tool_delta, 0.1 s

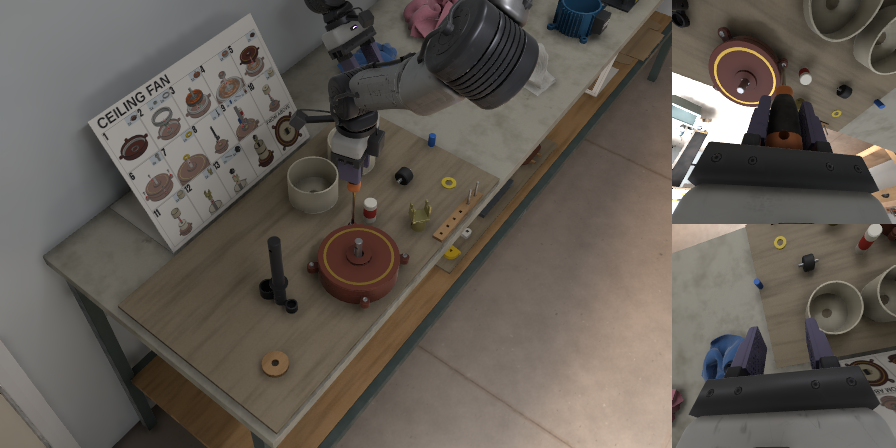R 61 926 1172, 48 75 -46, -68 0 -73, 50. L 31 900 862, -1 100 0, 39 0 92, 33. Base. Camera 1105, 0 78 63, 100 0 0

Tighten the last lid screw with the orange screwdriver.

R500500500 L500500500500499446467 B500500500
